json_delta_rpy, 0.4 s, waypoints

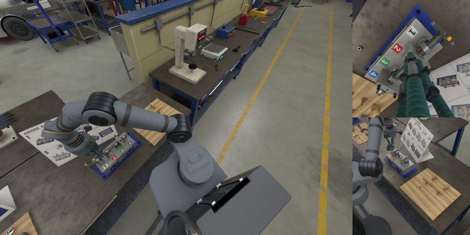R 422 395 167, 0 0 -100, -28 96 0, 12. Base. Camera 2 131 852, 49 -30 -81, -52 -85 0

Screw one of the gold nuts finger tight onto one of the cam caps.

{"arm": {"position": {"x": -0.6, "y": -0.7, "z": -12.4}, "grip": 0.00}}
